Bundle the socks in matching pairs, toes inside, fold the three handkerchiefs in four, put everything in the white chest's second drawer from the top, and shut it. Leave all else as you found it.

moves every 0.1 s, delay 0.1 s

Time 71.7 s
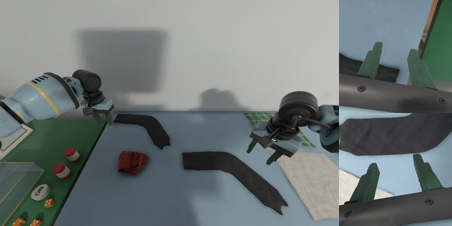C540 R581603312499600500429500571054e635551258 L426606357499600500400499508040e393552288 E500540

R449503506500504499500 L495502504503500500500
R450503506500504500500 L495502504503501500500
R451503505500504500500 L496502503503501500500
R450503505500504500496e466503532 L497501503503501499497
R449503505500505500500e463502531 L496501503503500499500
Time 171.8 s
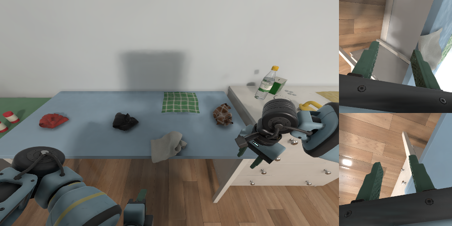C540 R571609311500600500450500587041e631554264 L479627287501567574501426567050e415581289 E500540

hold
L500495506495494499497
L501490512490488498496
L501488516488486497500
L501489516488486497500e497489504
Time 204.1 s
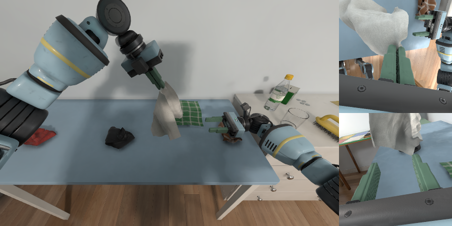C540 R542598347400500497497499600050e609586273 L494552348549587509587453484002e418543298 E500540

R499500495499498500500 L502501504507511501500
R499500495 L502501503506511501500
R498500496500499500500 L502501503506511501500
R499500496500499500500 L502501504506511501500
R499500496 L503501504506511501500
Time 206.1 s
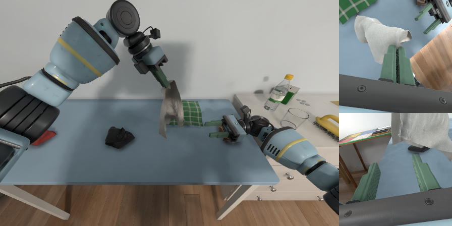C540 R540598340400500492492500600050e611587270 L498554353549587509563472428002e424543299 E500540

hold
hold
hold
hold
hold
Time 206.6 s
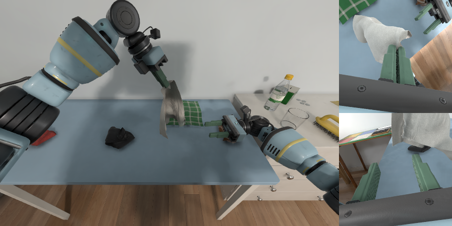C540 R540598340400500492492500600050e611587270 L498554353549587509563472428002e424543299 E500540

hold
hold
hold
hold
hold
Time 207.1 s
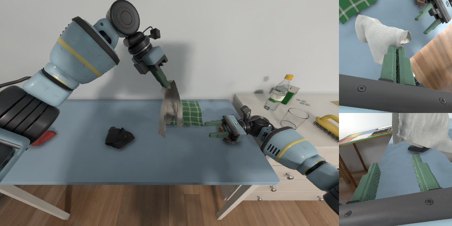C540 R540598340400500492492500600050e611587270 L498554353549587509563472428002e424543299 E500540

hold
hold
hold
hold
hold
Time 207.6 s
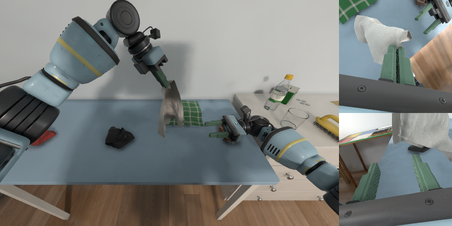C540 R540598340400500492492500600050e611587270 L498554353549587509563472428002e424543299 E500540

hold
hold
hold
hold
R499500499500501500500
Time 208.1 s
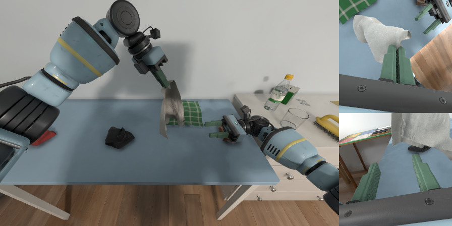C540 R540598340400500492492500600050e611587270 L498554353549587509563472428002e424543299 E500540

R492501493500506500500
R486502486500512500500e522505474
R483503482500515500500e525506468 L500500499
R483503482500516500500e522506468
R483503482500516500500
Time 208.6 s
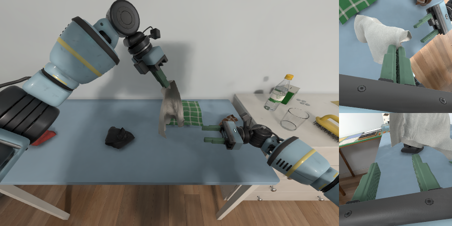C540 R534598334400500509509500600050e618588261 L498554353549587509563472428002e424543299 E500540

R484502483500516500500
R484503483500516500500
R483502484500515501500
R479502491500513501500
R475501500500511500500
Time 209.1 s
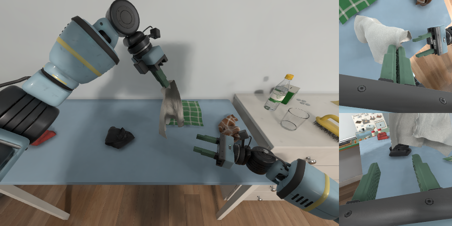C540 R525600325407500537537500593050e625592247 L498553353549587509563472428002e424543299 E500540

R472501504500510500500
R472500504500509500500
R473501503500509500500
R473500503500509500500
R473501504500509500500
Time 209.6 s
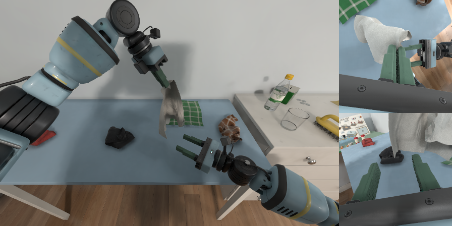C540 R510600327415500553553500585050e619596252 L498554353549587509563472428002e424543299 E500540

R475501503500509500500
R485501502
R495500501500502499500
R500500500
hold
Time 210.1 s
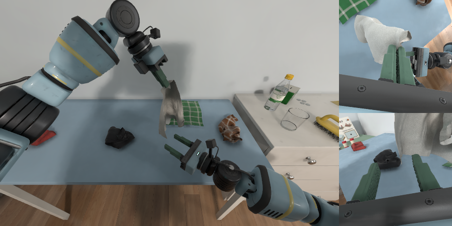C540 R502600328421500562562500579050e613598258 L498554353549587509563472428002e424543299 E500540

hold
R493501506500500500497
R487502513
R483502516
R484502516
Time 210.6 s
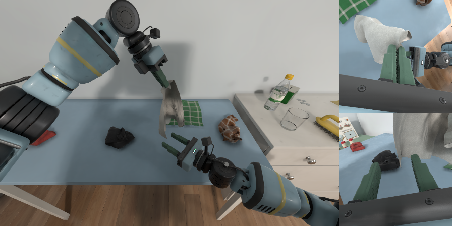C540 R498601332421500562562500579047e610598261 L498554353549587509563472428002e424543299 E500540

R484502515499500501500
R485502514
R491501509500500500497
hold
hold
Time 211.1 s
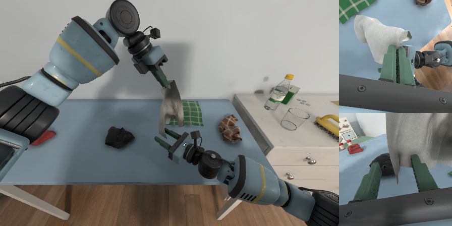C540 R492602338421500562562500579044e602599267 L498554353549587509563472428002e424543299 E500540

R500500500500500500460
R500500500500500500460
R500500500500500500470
hold
hold
